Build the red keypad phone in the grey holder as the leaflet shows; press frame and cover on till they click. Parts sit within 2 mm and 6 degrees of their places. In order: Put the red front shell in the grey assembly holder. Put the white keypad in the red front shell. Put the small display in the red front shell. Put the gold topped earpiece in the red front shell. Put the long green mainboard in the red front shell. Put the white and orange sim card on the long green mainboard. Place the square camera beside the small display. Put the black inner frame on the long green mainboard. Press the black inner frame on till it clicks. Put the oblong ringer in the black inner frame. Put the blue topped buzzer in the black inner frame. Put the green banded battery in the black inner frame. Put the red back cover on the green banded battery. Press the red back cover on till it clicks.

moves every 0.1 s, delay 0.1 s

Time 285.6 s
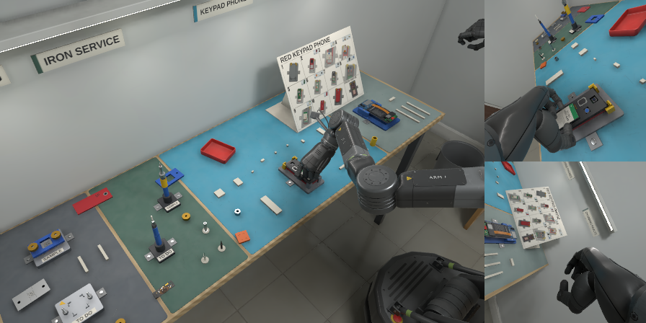C545 R710664567482583553409465523004t517533606i518561608m506543574r490540566l478539559e811644505 L558729460498600504577499563018t517476607i517431608m506455563r490457556l478458551e587672396

hold
hold
Lt500498500i500503499
Lt499500500i500501500
Lt500501500i500499500
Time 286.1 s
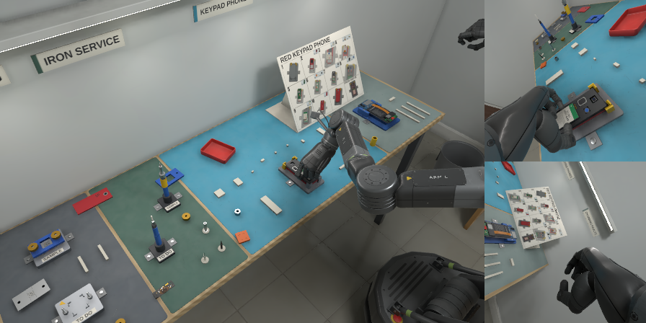C545 R710664567482583553409465523004t517533606i518561608m506543574r490540566l478539559e811644505 L559729460498600504577499563018t517476607i517431608m506455563r490457556l478458551e587672396

Lt500502499i500498500
Lt500503500i500497500
Lt500502500
Li500497500
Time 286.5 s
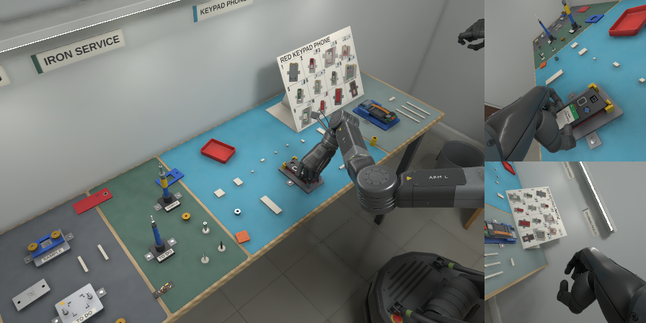C545 R710664567482583553409465523004t517533606i518561608m506543574r490540566l478539559e811644505 L559730460498600504577499563021t517478606i517430607m506455563r490457556l478458551e587672396

Li499498501
L500494498i499498501
L501484496
L503475494m500501502r500501502l500501501
L506472491m500501506r500501504l500502503
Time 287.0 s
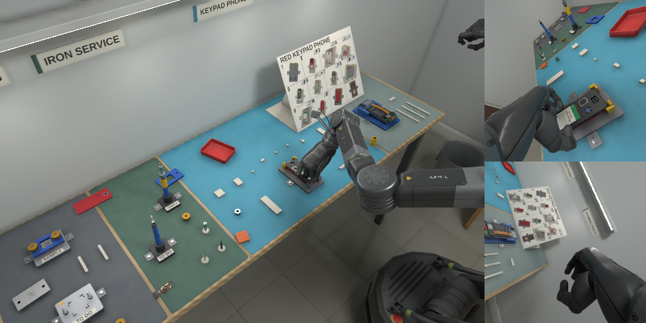C545 R710664567482583553409465523004t517533606i518561608m506543574r490540566l478539559e811644505 L559727459498600504577499563023t517479607i516427608m506455563r490457556l478458551e586672395

L507477491r500501503l501502506
Lm500500506r500501506l500501504
Lm500500506r500500504l500500503
L500500500499500499500i500501500r500500503
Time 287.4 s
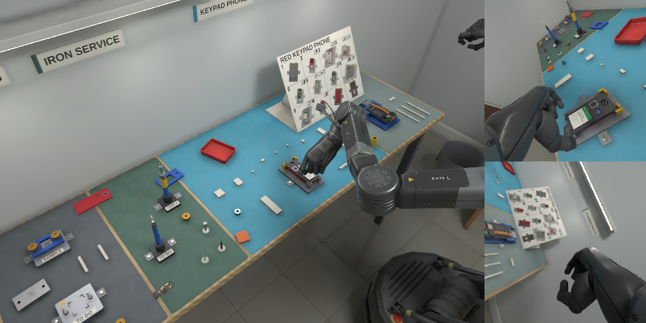C545 R710664567482583553409465523004t517533606i518561608m506543574r490540566l478539559e811644505 L561719457498600504577499563023t517479607i516427608m506456569r490459561l478460556e585669392

Lm500500503r500500502l501500502
hold
Lr500500502
Lr500501501l500501501
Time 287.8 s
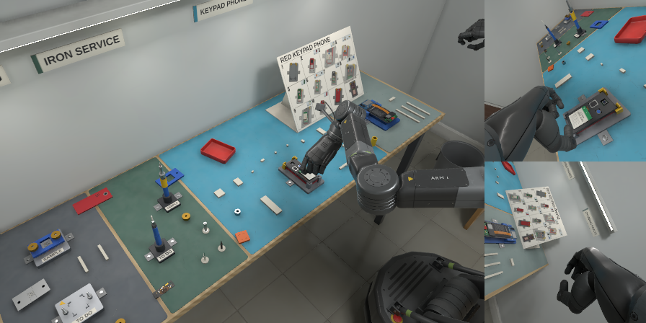C545 R710664567482583553409465523004t517533606i518561608m506543574r490540566l478539559e811644505 L561719457498600503577499563022t517479607i517428608m506456574r490459565l479460559e585669393

Lr500501501
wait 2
Lt504498501i500497501m500500501
Lt526485503i500480507m499501515r500501505l501500501
Lt544465496i501459507m497471545r498491535l500501513
Lt544448482i507442492m497418543r493449554l492478540
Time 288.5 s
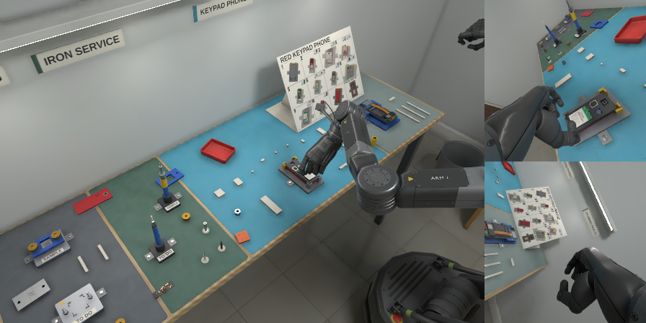C545 R710664567482583553409465523004t517533606i518561608m506543574r490540566l478539559e811644505 L561719457498600503577499563020t534471610i516414614m506458585r490461570l479461561e585669393

Lt522441470i508455485m499399512r493405530l482436537
Lt495450470i508478488m501427484r495413498l479423512
Li505491492m501471483l487444487
Lt493490493i501500499m500495495l497479487
